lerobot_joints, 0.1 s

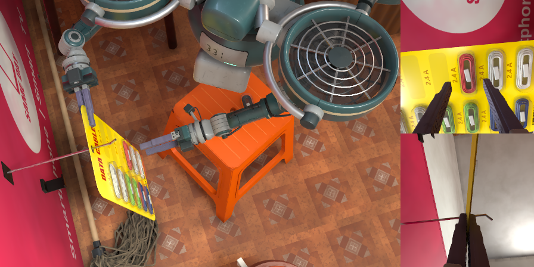R joints -6 39 16 107 112 -47 -52, 409 -223 822, 73 68 -4, -66 72 22, 2. L joints 5 2 -52 64 15 11 82, 332 -124 569, 66 -72 -22, -17 14 -98, 53. Torso joints 349. Camera 739 230 2045, -33 -15 -93, -46 89 2
{"right_j1.pos": -6.4, "right_j2.pos": 39.5, "right_j3.pos": 16.0, "right_j4.pos": 106.9, "right_j5.pos": 112.2, "right_j6.pos": -47.3, "right_j7.pos": -51.6, "right_grip.pos": 3, "left_j1.pos": 4.8, "left_j2.pos": 1.6, "left_j3.pos": -51.9, "left_j4.pos": 64.5, "left_j5.pos": 15.4, "left_j6.pos": 11.3, "left_j7.pos": 82.3, "left_grip.pos": 66, "t1.pos": 348.5}

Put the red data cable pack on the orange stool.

{"right_j1.pos": -6.5, "right_j2.pos": 39.7, "right_j3.pos": 16.0, "right_j4.pos": 107.0, "right_j5.pos": 112.1, "right_j6.pos": -47.2, "right_j7.pos": -51.1, "right_grip.pos": 1, "left_j1.pos": 5.6, "left_j2.pos": 0.6, "left_j3.pos": -52.0, "left_j4.pos": 62.7, "left_j5.pos": 15.3, "left_j6.pos": 11.7, "left_j7.pos": 82.3, "left_grip.pos": 66, "t1.pos": 348.5}
